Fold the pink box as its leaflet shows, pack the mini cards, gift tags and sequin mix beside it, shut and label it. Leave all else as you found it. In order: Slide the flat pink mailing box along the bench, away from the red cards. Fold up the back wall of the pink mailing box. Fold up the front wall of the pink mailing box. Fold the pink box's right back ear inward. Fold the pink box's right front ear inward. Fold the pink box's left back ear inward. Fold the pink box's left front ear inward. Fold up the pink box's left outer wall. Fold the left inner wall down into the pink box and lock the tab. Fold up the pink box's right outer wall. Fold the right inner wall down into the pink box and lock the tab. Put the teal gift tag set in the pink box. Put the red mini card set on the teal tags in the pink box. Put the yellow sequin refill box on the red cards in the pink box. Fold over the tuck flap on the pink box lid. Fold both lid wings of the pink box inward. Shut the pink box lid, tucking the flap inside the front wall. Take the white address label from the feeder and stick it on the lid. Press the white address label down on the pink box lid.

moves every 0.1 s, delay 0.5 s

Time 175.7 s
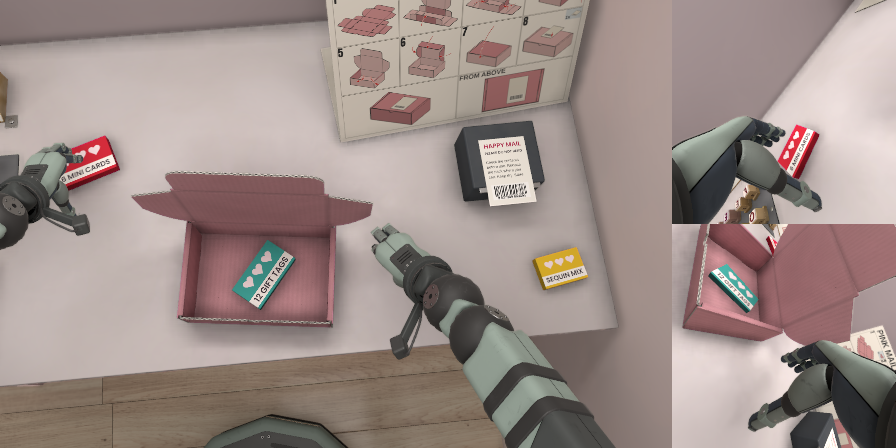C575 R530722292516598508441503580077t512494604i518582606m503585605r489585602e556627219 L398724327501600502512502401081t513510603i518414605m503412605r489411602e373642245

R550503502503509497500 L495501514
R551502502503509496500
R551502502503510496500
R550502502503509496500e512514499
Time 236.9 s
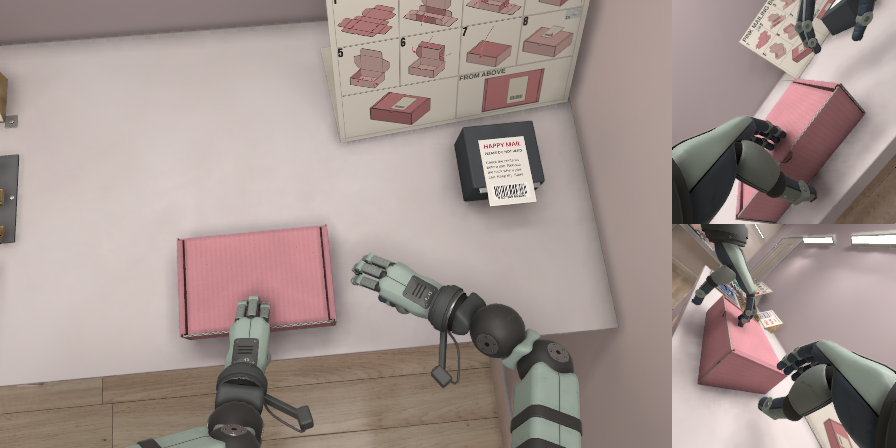C575 R518724283454586522428449547044t512511604i518566606m504568605r489568602e555667205 L473730267500598518499518402072t512502604i518419605m503417605r489419602e427642218

Lm500499500
hold
L499499498
R497499498
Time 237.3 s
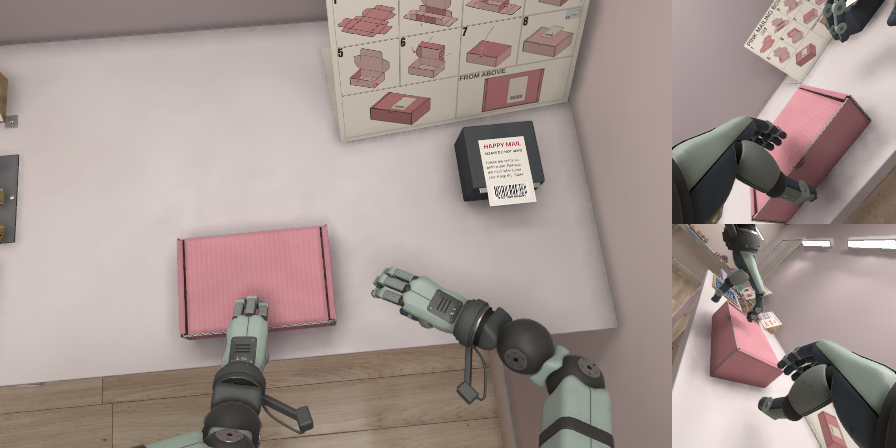C575 R523722279454586522428449547044t512511604i518567606m504568605r489568602e558663204 L473724267500598517499517402070t512502604i517420605m503420605r489419602e425638217

hold
hold
hold
L481497494500508500500
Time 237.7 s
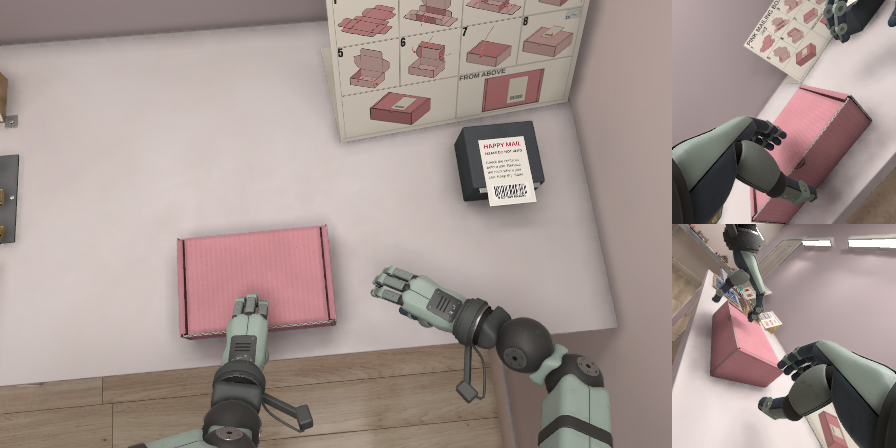C575 R522722279454586522428450547044t512511604i518567606m504568605r489568602e558663204 L473724267500599517499517401070t512502604i517420605m503419605r489419602e425638217

L462493489499516500500
L451491486499518500500
L452492486499518500500
L455493486499518500500e425510472
